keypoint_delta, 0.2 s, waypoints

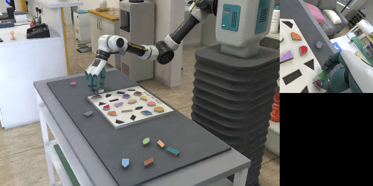R -196 547 1272, 0 100 0, -53 0 -85, 21, tips 15 28 124, 24 65 125, 6 63 125, -10 43 56, -22 42 51. Base. Camera 1426, 0 41 91, 100 0 0

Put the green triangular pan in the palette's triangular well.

R514504462492500487507500512t501508498i499496499m500496498r500500500l500500500 B500500500
